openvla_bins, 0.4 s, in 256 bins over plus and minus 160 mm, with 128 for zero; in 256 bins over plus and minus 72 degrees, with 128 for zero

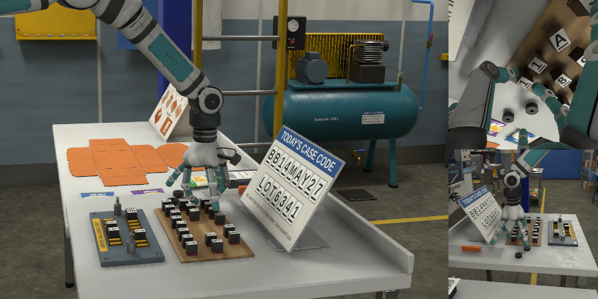R -52 121 1695, -2 97 24, -100 -3 4, 94, tips 0 -25 146, 111 -36 130, 13 18 146, -69 95 129, -111 -36 130. Base. Camera 563, 2 -97 -25

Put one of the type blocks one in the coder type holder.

128 128 128 128 128 128 139 128 133 128 128 128 128 126 124 128 128 128 128 128 128 128 128 128 128
